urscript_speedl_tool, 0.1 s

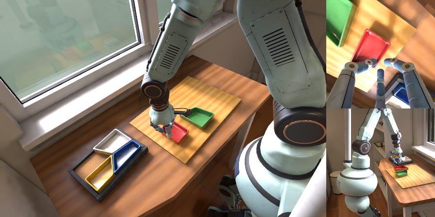R -35 610 478, 7 100 7, -65 10 -75, 21, tips 0 -19 146, 16 9 146, -16 9 147. Base. Camera 1505, -6 71 70, 100 8 0

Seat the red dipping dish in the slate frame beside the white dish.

speedl(in_tool([0.000, 0.001, 0.015, 0.00, 0.00, 0.00]), a=5)
rq_move(218)
set_thumb([0.000, 0.000, 0.000])
set_index([0.000, 0.000, 0.000])
set_middle([0.000, 0.000, 0.000])
set_base([0.000, 0.000, 0.00])
